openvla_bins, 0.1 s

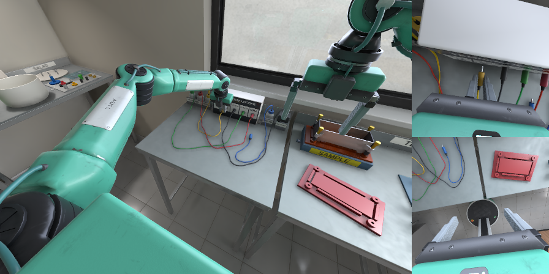R 246 -37 361, 0 73 69, 88 32 -34, 110. L 96 -153 883, 16 48 86, 89 31 -34, 13. Camera 1428, 0 -73 -69

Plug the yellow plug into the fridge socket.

128 128 128 128 128 128 255 129 127 129 128 128 128 0
